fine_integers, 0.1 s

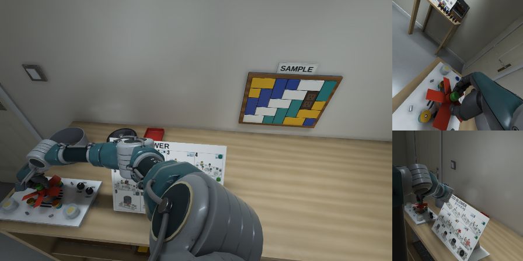R 695 -394 987, 8 -2 -100, 100 3 8, 28, tips 15 25 125, 24 68 125, 6 68 125, -10 40 66, -21 39 59. Base. Head -83 43. Camera 65 -88 1629, 9 -73 -68, -99 -12 0
69481,-39421,98674,21387,21982,583,2819,1464,2503,12479,2370,6824,12524,618,6819,12535,-1012,4037,6615,-2139,3917,5905,0,0,0,-14487,7471

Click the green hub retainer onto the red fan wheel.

69545,-39127,101045,21660,22253,529,2820,1468,2519,12479,2373,6816,12526,643,6895,12520,-1022,4060,6565,-2092,3926,5952,-1,7,1,-14475,7469
